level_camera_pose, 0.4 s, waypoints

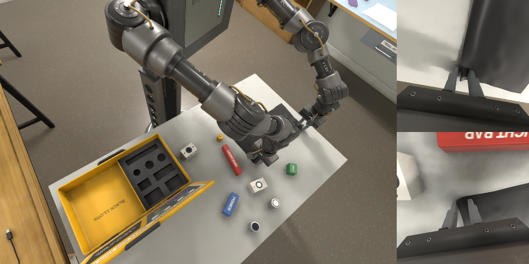R 349 859 324, 0 100 0, -58 0 81, 24. L 621 859 521, 0 100 0, -59 0 81, 24. Camera 875, 8 88 47, 100 -9 0
R587715331500600500442500581024 L655715380500600500441500581024

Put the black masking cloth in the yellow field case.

R591710325500600500442500581024 L656706379500600500439500579024
